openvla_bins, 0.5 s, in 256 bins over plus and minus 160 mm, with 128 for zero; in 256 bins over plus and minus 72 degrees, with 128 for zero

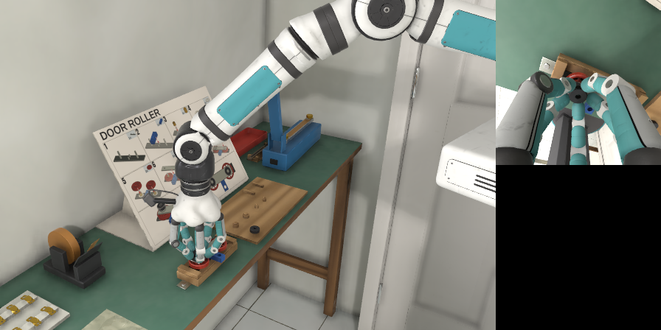R -105 182 1021, -1 89 45, 87 -21 45, 22, tips 0 -19 147, 18 -5 147, 11 15 147, -11 16 147, -19 -6 147. Camera 665, 1 -90 -44

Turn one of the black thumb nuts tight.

128 128 128 129 38 83 47 128 125 128 131 127 128 130 131 127 127 130 127 125 127 128
